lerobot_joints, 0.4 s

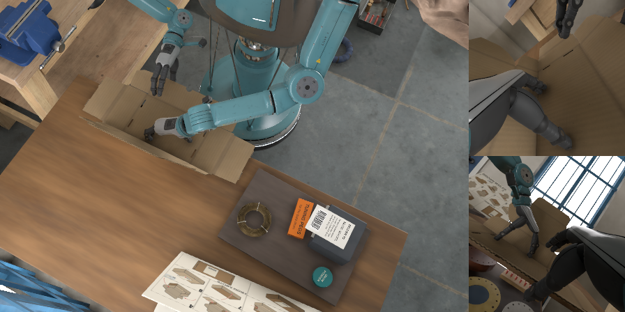R joints 44 44 -113 112 -65 -83 125, 391 -141 49, 68 22 -70, 71 3 71, 92, tips 15 -9 123, 21 98 125, 4 98 125. L joints 56 7 -67 63 64 -47 -27, 516 -55 16, -1 -4 -100, -35 94 -3, 96, tips 16 13 123, 21 -106 124, 4 -105 125. Torso joints 264. Base. Camera 952 346 1252, -35 -15 -92, -46 89 3
{"right_j1.pos": 44.5, "right_j2.pos": 44.5, "right_j3.pos": -112.6, "right_j4.pos": 112.3, "right_j5.pos": -64.6, "right_j6.pos": -82.6, "right_j7.pos": 125.5, "right_grip.pos": 96, "right_thumb_x.pos": 15.1, "right_thumb_y.pos": -8.6, "right_thumb_z.pos": 123.4, "right_index_x.pos": 21.0, "right_index_y.pos": 97.9, "right_index_z.pos": 125.2, "right_middle_x.pos": 4.1, "right_middle_y.pos": 98.4, "right_middle_z.pos": 125.5, "left_j1.pos": 56.1, "left_j2.pos": 7.2, "left_j3.pos": -67.5, "left_j4.pos": 63.0, "left_j5.pos": 63.5, "left_j6.pos": -47.3, "left_j7.pos": -27.4, "left_grip.pos": 100, "left_thumb_x.pos": 15.6, "left_thumb_y.pos": 13.5, "left_thumb_z.pos": 122.6, "left_index_x.pos": 21.1, "left_index_y.pos": -105.9, "left_index_z.pos": 124.1, "left_middle_x.pos": 3.5, "left_middle_y.pos": -104.8, "left_middle_z.pos": 124.9, "t1.pos": 264.0, "forward.pos": 0.0, "left.pos": 0.0, "turn_left.pos": 0.0}

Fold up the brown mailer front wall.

{"right_j1.pos": 57.1, "right_j2.pos": 50.4, "right_j3.pos": -110.4, "right_j4.pos": 122.1, "right_j5.pos": -39.4, "right_j6.pos": -67.6, "right_j7.pos": 118.6, "right_grip.pos": 79, "right_thumb_x.pos": 15.0, "right_thumb_y.pos": -2.3, "right_thumb_z.pos": 124.7, "right_index_x.pos": 21.1, "right_index_y.pos": 97.2, "right_index_z.pos": 125.5, "right_middle_x.pos": 4.1, "right_middle_y.pos": 98.9, "right_middle_z.pos": 125.5, "left_j1.pos": 55.7, "left_j2.pos": 6.6, "left_j3.pos": -67.7, "left_j4.pos": 61.1, "left_j5.pos": 64.1, "left_j6.pos": -47.1, "left_j7.pos": -28.7, "left_grip.pos": 100, "left_thumb_x.pos": 15.4, "left_thumb_y.pos": 11.7, "left_thumb_z.pos": 123.6, "left_index_x.pos": 21.7, "left_index_y.pos": -105.0, "left_index_z.pos": 124.3, "left_middle_x.pos": 3.6, "left_middle_y.pos": -108.1, "left_middle_z.pos": 125.6, "t1.pos": 263.3, "forward.pos": 0.0, "left.pos": 0.1, "turn_left.pos": 0.0}
